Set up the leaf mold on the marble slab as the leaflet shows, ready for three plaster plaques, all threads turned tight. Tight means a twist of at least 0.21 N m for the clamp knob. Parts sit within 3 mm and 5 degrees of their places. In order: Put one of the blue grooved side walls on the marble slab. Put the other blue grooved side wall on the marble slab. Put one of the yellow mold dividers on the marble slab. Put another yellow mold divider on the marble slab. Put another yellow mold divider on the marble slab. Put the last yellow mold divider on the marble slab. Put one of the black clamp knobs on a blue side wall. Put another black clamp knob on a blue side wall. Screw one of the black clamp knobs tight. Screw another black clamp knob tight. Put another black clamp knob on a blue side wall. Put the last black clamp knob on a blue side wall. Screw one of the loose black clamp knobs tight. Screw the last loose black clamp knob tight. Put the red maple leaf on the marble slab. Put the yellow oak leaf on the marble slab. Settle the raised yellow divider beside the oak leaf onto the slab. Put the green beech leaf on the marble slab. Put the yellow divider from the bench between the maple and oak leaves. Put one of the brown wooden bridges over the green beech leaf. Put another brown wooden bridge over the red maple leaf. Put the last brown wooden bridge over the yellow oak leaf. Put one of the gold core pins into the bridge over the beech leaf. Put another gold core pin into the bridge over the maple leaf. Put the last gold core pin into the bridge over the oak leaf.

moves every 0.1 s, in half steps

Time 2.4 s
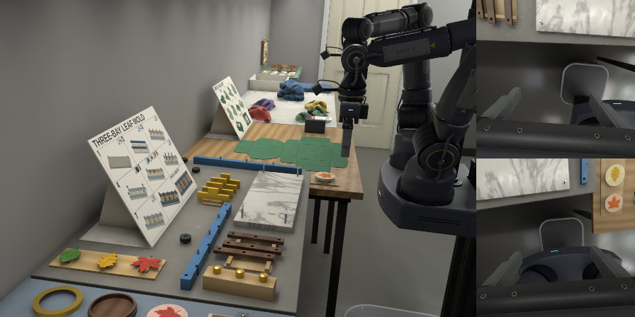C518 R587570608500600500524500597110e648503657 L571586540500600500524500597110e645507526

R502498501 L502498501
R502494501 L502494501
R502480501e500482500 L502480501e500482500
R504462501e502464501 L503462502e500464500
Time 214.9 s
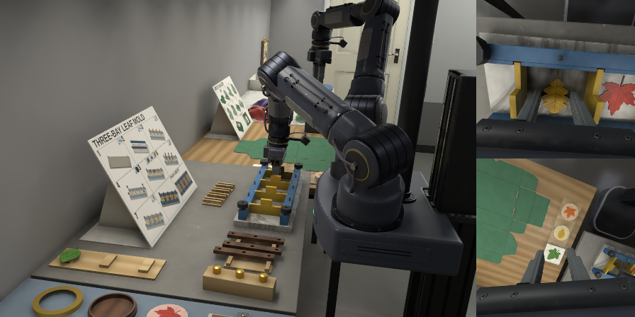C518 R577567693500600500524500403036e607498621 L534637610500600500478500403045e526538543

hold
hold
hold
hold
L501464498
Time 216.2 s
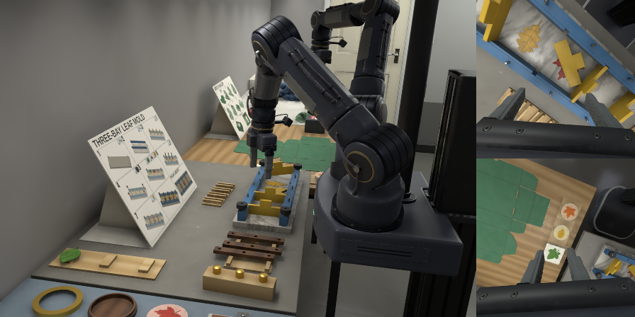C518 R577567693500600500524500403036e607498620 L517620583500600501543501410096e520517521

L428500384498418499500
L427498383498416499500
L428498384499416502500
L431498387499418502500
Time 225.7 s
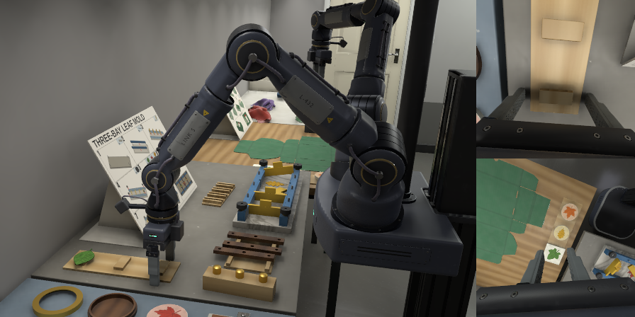C518 R577567693500600500524500403036e607499621 L460642479500600500518500598096e504519473

hold
hold
hold
R492510478497480500488
R479526455496458502500
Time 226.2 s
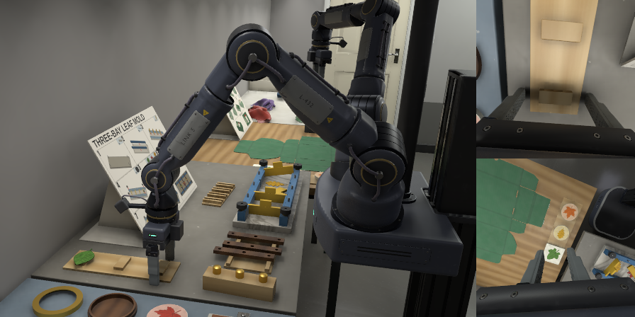C518 R577568692500600499528499404036e607498620 L459642480500600500518500598096e504519473

R467540433493434502500
R460546422492422501500
R456550417490416503500
R456552414490414503500e487490484
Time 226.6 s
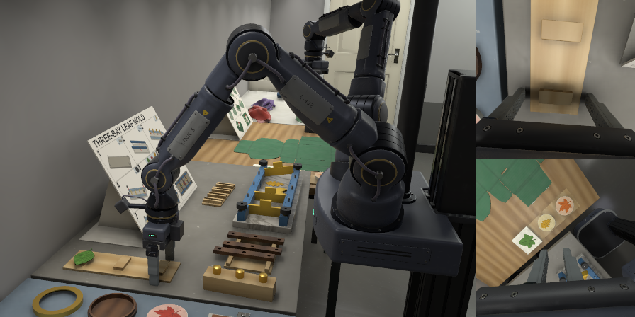C518 R568577677501600494572495431024e605495616 L459642480500600500518500598096e504519473

R457552415490414503500e491494493
R457552415490414503500e499502504
R459552416490414503500e508510519
R461552418490414503500e512520533
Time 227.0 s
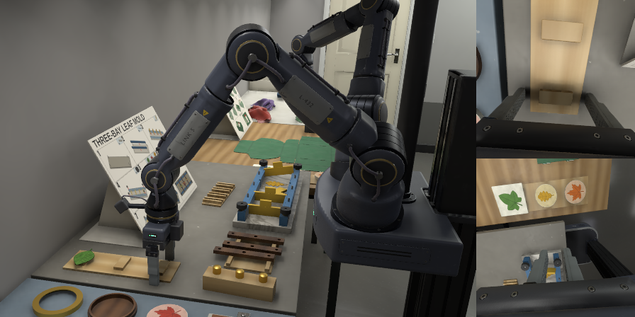C518 R559588660505599489599493486024e605495616 L459642480500600500518500598096e504519473

R458552418490414503500e514530547
R458552418490416503500e510538559
R456552417490414503500e499548568
R459550419490416503500e487554574
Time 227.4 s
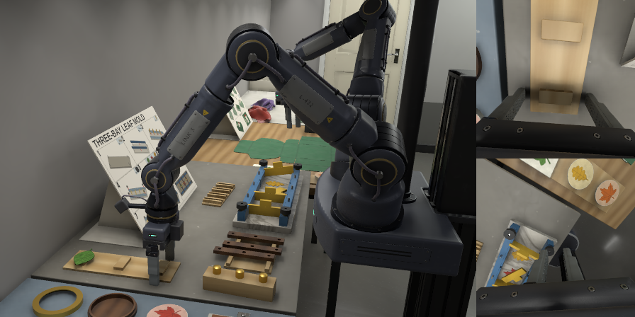C518 R550599643511599487589496546024e607502627 L459642480500600500518500598096e504519473

R459552419490416503500e472560577
R458552421492416501500e455564576
R460548425492420501500
R465542434492430501500
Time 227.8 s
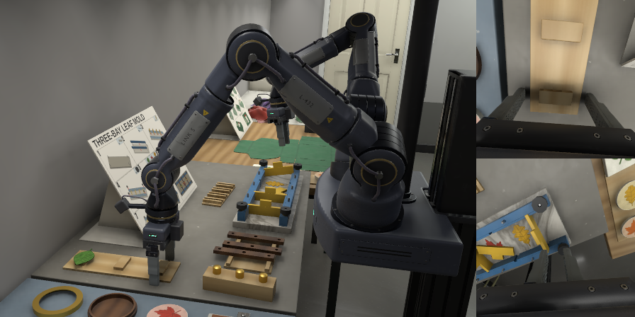C518 R542609629517598489553500585024e599515642 L459642480499600500518500598096e504519473

R476530453493450502500
R485520468496466502500
R495508483499484502500
R498502493
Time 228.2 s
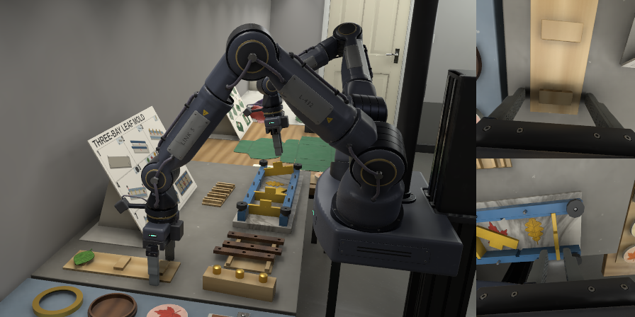C518 R537615620520598491522504597024e591522648 L459642480500600500518500598096e504519473

R501498498500500500500
hold
R501500498
R501504498
R501508498
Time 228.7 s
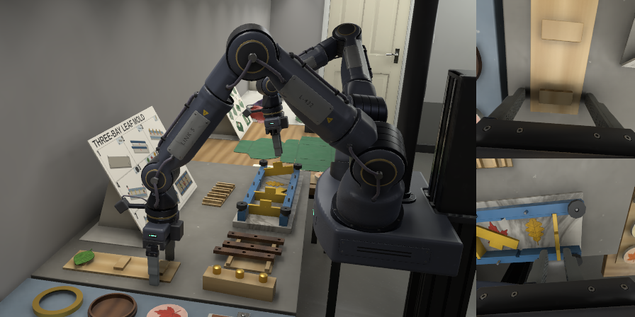C518 R537615620520598491522504597024e591522648 L459642480500600500518500598096e504519473

R501510498
R503510500
R503510500
R503512500499500502500
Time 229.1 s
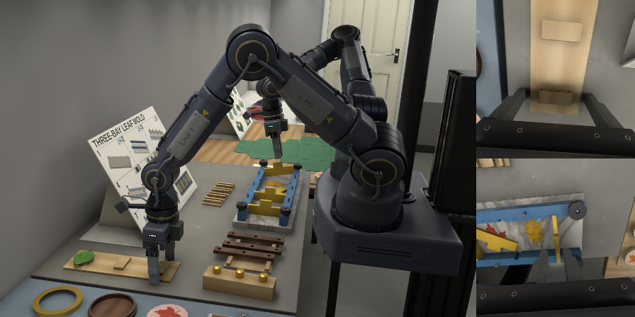C518 R537618620520598491522504597024e590524649 L459642480500600500518500598096e504519473

R501512498
R501510498
R500510500
R500510500
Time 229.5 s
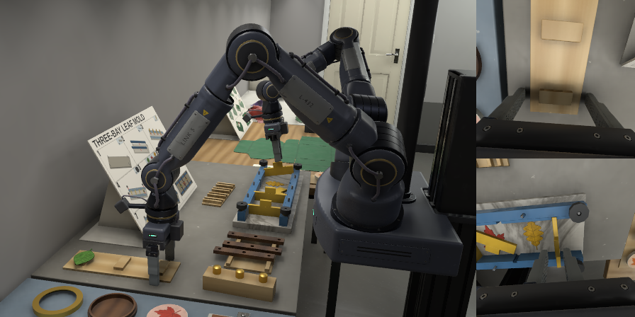C518 R537621620519598491522505597024e590526650 L459642480500600500518500598096e504519473

R503510500
R503510500
R503512500
R501512498500498500500
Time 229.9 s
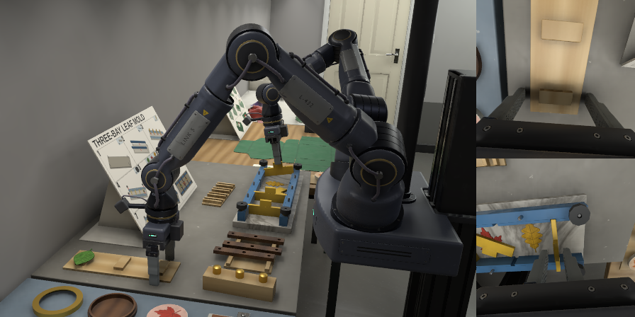C518 R537623621519598491522505597024e589527651 L459642480500600500518500598096e504519473

R501510498
R501510498
R501510498
R501510498
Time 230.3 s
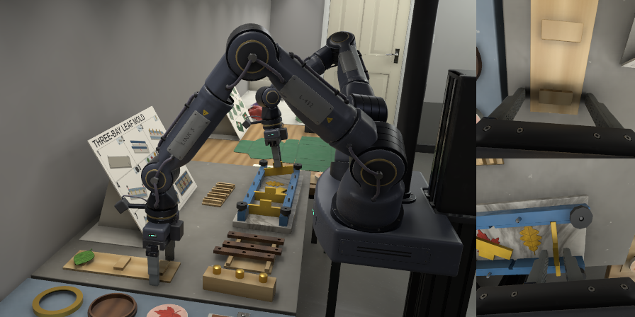C518 R537625621520598491522505598024e588529652 L459642480500600500518500598096e504519473

R501510498
R503510500
R503508500
hold
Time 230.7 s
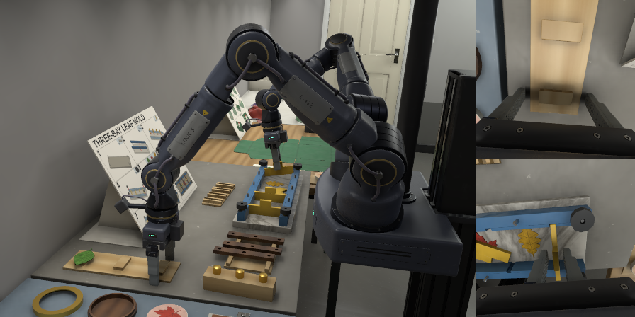C518 R537628621520598491521505598024e587531653 L459642480500600500518500598096e504519473

hold
R501498498499500502476
hold
R501498498500500500500
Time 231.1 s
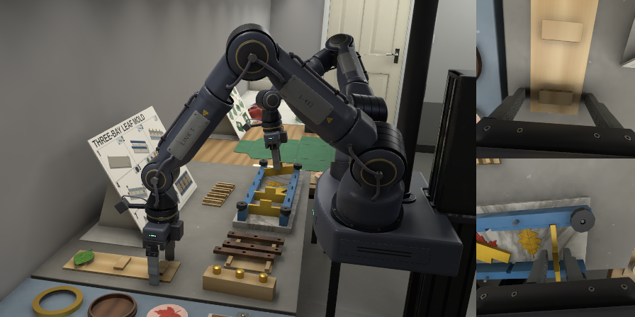C518 R537628621519598490521506598024e588531653 L459642480500600500518500598096e504519473

hold
hold
hold
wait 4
R502500501
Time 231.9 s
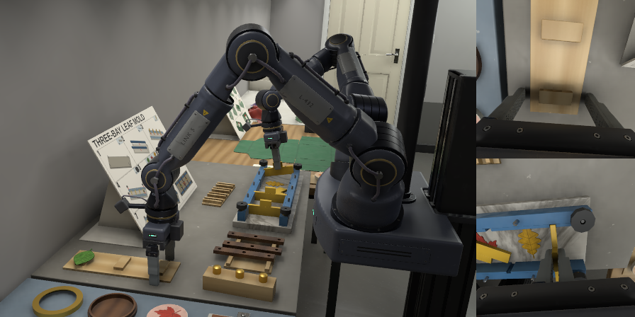C518 R537628621519598491521505598007e587531653 L459642480500600500518500598096e504519473

hold
hold
R502474501
R503450500502500501500
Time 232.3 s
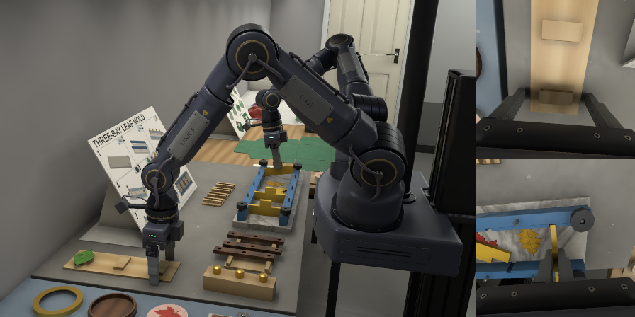C518 R537626621519598490521506598007e588530652 L459642480500600500518500598096e504519473

R504442498506502512500
R505452497511502522500
R505480497513500526500
R505510497511500524500
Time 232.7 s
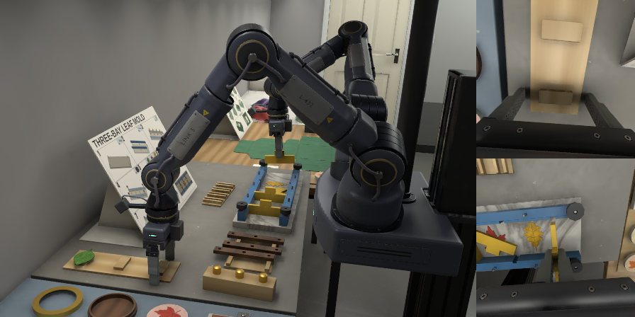C518 R537617621508600497522501598007e596519646 L460642480500600500518500598096e504519473

R502530497506500518500
R502532497
R502522497
hold
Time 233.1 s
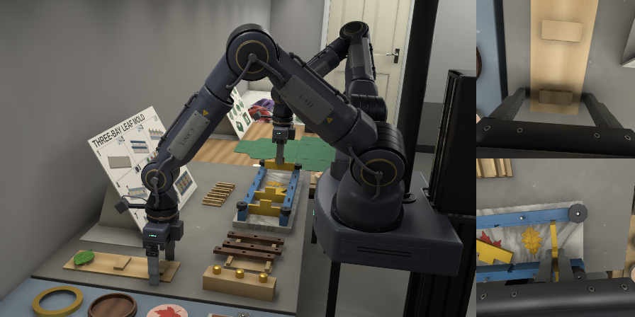C518 R537623620500600500522500598007e597521647 L459642480500600500518500598096e504519473

hold
hold
hold
R500502500
R499506502
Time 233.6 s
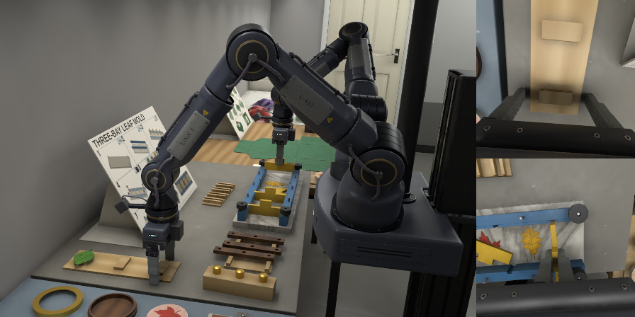C518 R537624620500600500522500598007e597521647 L459642480500600500518500598096e504519473

R500508500
R503510500e490502503
R502510497e490504503
R501510498
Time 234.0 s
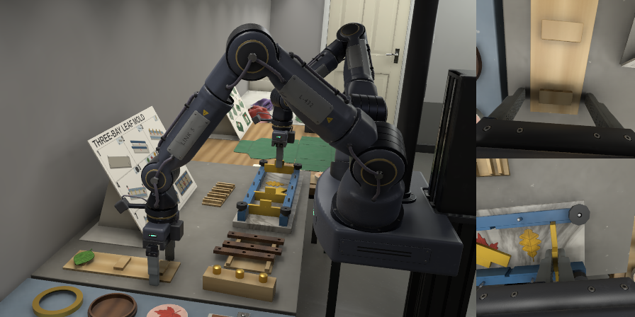C518 R537626620500600500522500598007e595522648 L459642480500600500518500598096e504519473

R501510498
R502510501
R501510498
R501510498
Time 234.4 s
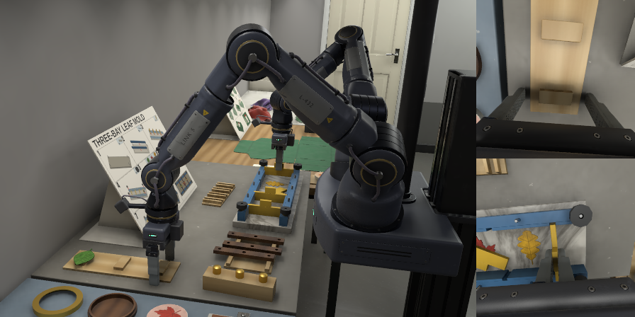C518 R537629620500600500522500598007e594524649 L459642480500600500518500598096e504519473

R501510498
R501510498
R503510500
R503506500
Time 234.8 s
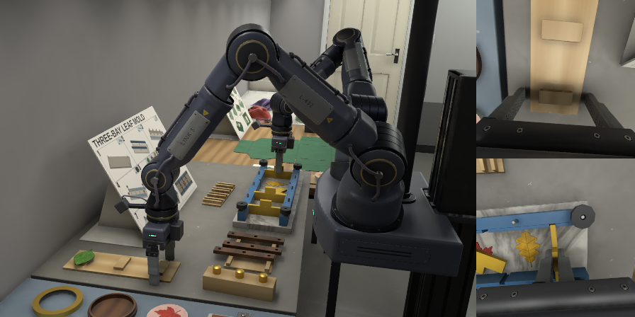C518 R537631620500600500522500598007e593526650 L459642480500600500518500598096e504519473

hold
R501500498
hold
hold
R501498498500500500510
R501498498500500500509
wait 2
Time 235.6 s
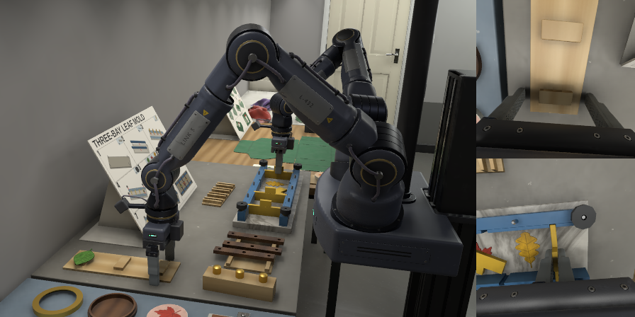C518 R537631620500600500522500598008e593526650 L459642480500600500518500598096e504519473

hold
hold
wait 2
R503468500
R501438496500498500537
